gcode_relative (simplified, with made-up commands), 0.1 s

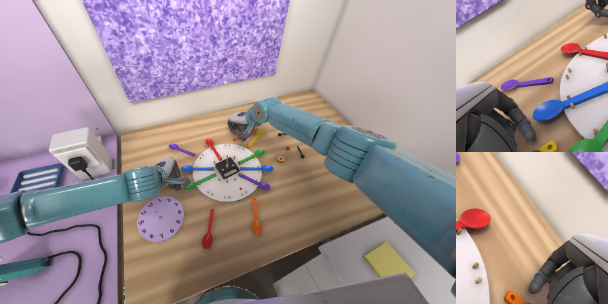R 665 -131 12, 3 2 -100, 86 50 3, 7, tips 17 30 106, 18 60 108, 7 44 63. L 498 97 11, 4 -22 -97, -99 -10 -2, 7, tips 17 -30 107, 19 -60 108, 7 -45 63. Base. Head -9 51. Camera 136 -12 579, 62 -10 -78, -15 -99 0

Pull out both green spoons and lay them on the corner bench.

T1 G91 G1 X-8.8 Y0.3 Z7.9 A1.1 B0.8 C-0.4 S10.6
T1 M100 (thumb) 0.0 1.1 0.3
T1 M100 (middle) 0.0 0.6 1.0
T2 G91 G1 X-0.2 Y-5.8 Z7.8 A0.0 B0.0 C1.1 S9.8
T2 M100 (thumb) 0.0 -1.2 0.0
T2 M100 (middle) 0.0 0.4 1.7
